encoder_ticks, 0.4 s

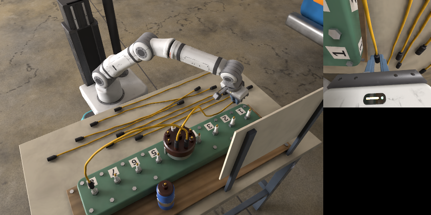R joints -26 41 54 19 76 110, 654 374 39, 0 35 -94, -100 -5 -2, 15. Torso joints 196. Base. Camera 1095 -310 867, -55 36 -76, 57 82 -3
1746,2517,2659,2262,2917,3304,15,196,0,0,2048

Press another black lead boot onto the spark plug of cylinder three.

1718,2567,2475,2071,3081,3297,0,196,0,0,2048
